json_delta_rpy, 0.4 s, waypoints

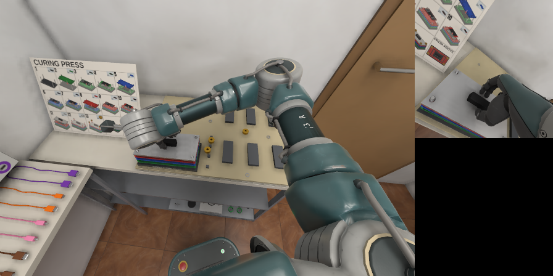R 485 18 112, 2 0 -100, 91 -41 2, 34, tips 15 22 124, 24 71 126, 6 71 125, -10 40 63, -21 40 58. Base. Head -17 53. Camera 124 -24 575, 57 -17 -80, -29 -96 0

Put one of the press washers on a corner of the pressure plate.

{"arm": {"position": {"x": -0.3, "y": 0.7, "z": 26.9}, "rotation": {"roll": -0.1, "pitch": -0.4, "yaw": 0.0}, "thumb": {"thumb_x": 0.2, "thumb_y": 0.3, "thumb_z": 0.0}, "index": {"index_x": 0.0, "index_y": -0.2, "index_z": 0.0}, "middle": {"middle_x": 0.0, "middle_y": -0.8, "middle_z": 0.0}, "ring": {"ring_x": 0.0, "ring_y": 0.4, "ring_z": 3.2}, "little": {"little_x": 0.3, "little_y": 0.1, "little_z": 0.6}}, "head": {"pan": 0.1, "tilt": 0.0}}
